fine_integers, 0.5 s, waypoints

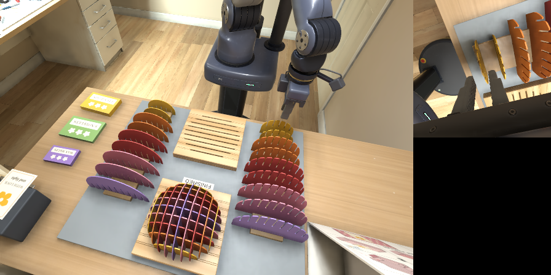R 381 204 977, 0 0 -100, 100 0 0, 24. Base. Camera 879 85 1441, -59 -14 -80, -25 97 2
38090,20369,97661,-22168,-22227,-16,2361,0,0,0

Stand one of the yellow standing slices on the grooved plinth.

38101,20221,93904,-22209,-22193,-22,2361,-4,-10,0
